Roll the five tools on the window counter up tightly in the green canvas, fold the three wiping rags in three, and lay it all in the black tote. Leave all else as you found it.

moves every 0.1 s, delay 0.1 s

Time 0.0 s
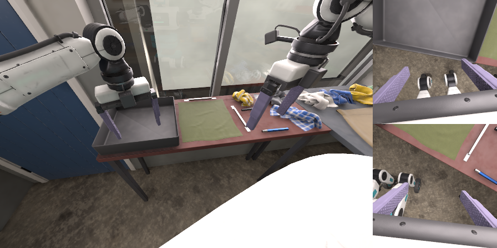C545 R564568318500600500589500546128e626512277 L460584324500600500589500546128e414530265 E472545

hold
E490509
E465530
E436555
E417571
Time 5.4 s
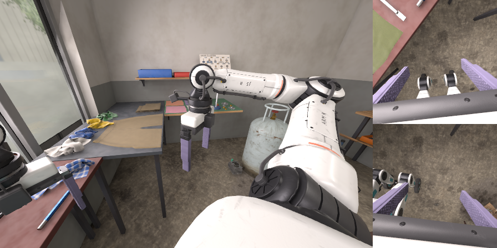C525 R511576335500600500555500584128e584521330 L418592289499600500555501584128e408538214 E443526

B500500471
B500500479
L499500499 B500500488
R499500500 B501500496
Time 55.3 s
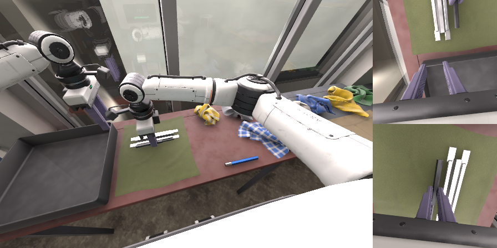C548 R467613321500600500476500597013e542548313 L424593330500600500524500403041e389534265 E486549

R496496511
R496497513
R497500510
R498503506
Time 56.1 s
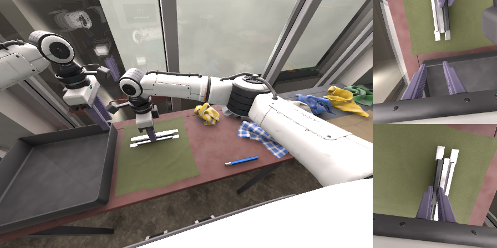C548 R465614327500600500476500597013e539547312 L424593330500600500524500403041e389534265 E486549

hold
R500500500500500500510
R500500500500500500505
hold
hold
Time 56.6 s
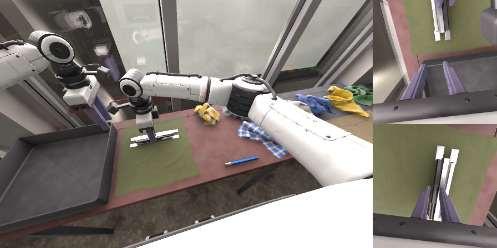C548 R465614327500600500476500597023e539547312 L424593330500600500524500403041e389534265 E486549

hold
hold
R500499500
R500493500
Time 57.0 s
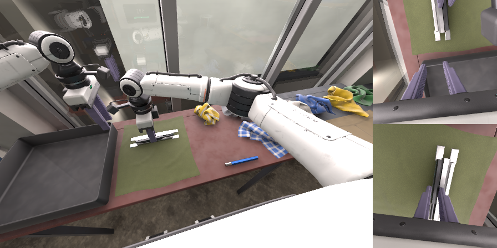C548 R465614327500600500476500597018e539547312 L424593330500600500524500403041e389534265 E486549

R502486500500500500514
R512477499e513487505
R520472499e520485507
R515481499e514488505
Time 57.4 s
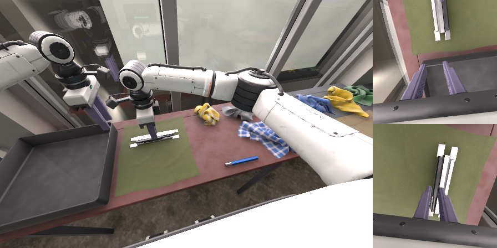C548 R469607327500600501476499597018e542545313 L424593330500600500524500403041e389534265 E486549

R505494499e505497501
R500499500e498499500
Re498498500
hold
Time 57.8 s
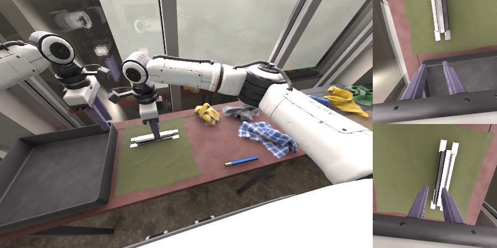C548 R471603327500600500476500597032e545541314 L424593330500600500524500403041e389534265 E486549

hold
hold
R518497497
R535494494
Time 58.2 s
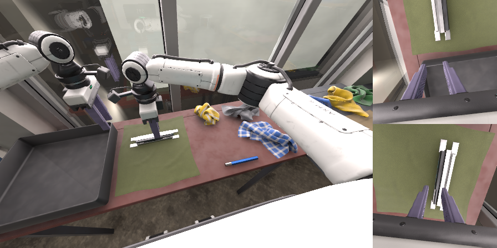C548 R472603326500600500476500597032e545541314 L424593330500600500524500403041e389534265 E486549

R542493493
R541494492
R541494491499501499500
R541495491
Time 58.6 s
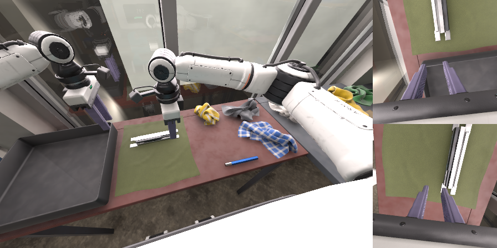C548 R490600323499600501476499597032e562542315 L424593330500600500524500403041e389534265 E486549

R540496491
R538497490
R538498490
R538499490
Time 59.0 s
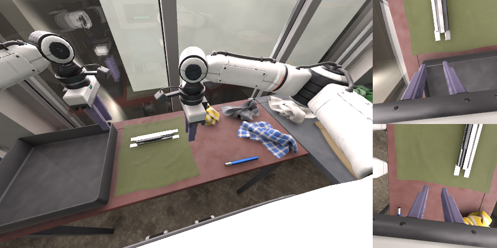C548 R507598319500600501477499597032e579542313 L424593330500600500524500403041e389534265 E486549

R539500489e539496486
R540501488
R541502487
R541503486
